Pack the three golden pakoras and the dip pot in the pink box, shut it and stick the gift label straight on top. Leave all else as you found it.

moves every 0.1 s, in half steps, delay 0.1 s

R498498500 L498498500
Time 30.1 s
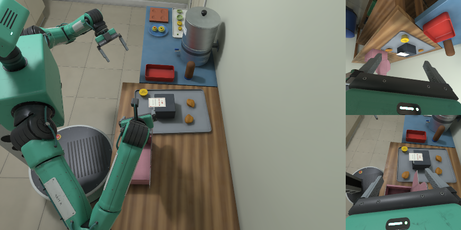C557 R484695372496566575596483520110e454712263 L447712476556566450577481561110e355735540

R498484500
R498462500
R496450500
R496448500
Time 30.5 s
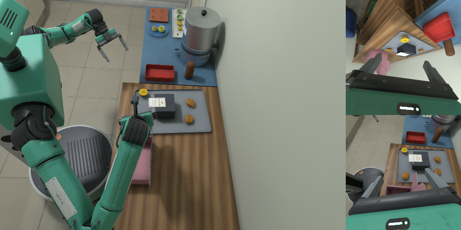C557 R485690372496566575596483520110e456711264 L447712476556566450577481561110e355735540

R498464500
R498484500
hold
hold
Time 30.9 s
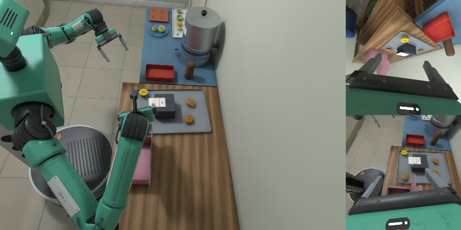C557 R484684372496566575596483520110e460708266 L447712476556566450577481561110e355735540

hold
hold
R496498500
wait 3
R498494500 L498496500
R498488500e502492502 L498490500e500492500
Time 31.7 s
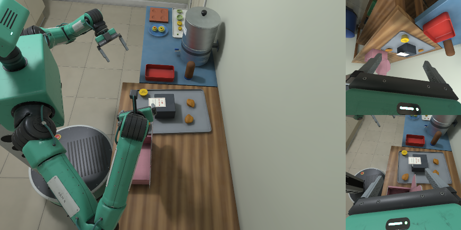C557 R484684372496566575596483520110e460708266 L447712476556566450577481561110e355735540

R498480500e500482502 L498480500e500480498
R498470500e500472500 L498470500e500470498
R496462500e500464500 L496462500e500464500
R498454500e504458502 L498454500e504458500
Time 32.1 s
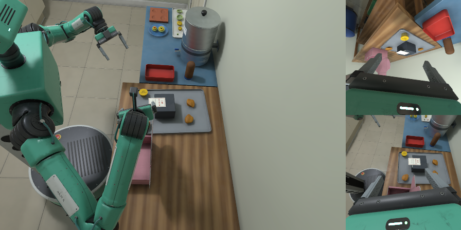C557 R484680372496566575596483520110e460704266 L447708476556566450577481561110e355731540

R498446500e507454505 L498446500e508452503
R498448500e505456505 L498448500e506454503
R498452500e504458502 L498452500e504456500
R498456500e502460502 L498456500e502458500
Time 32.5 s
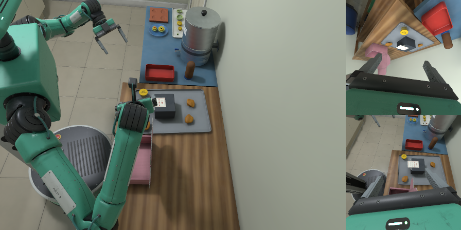C557 R484669372496566575596483520110e461694267 L447697476556566450577481561110e356721541

R498458500e502460502 L498458500e500460500
R496458500e502460502 L498458500e502460500
R496460500e500462500 L498460500e500462498
R498458500e500460500 L498458500e500460498
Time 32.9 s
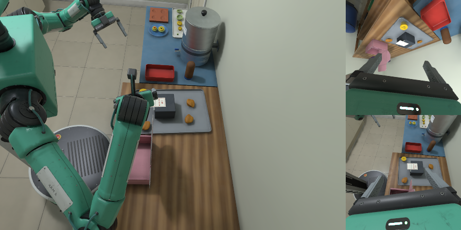C557 R484659372496566575596483520110e461685267 L447688476556566450577481561110e356712541

R498456500e502458502 L498456500e500458500
R498456500e502458502 L498456500e502458500
R498454500e502458502 L498456500e502458500
R498456500e502458502 L496456500e500460500
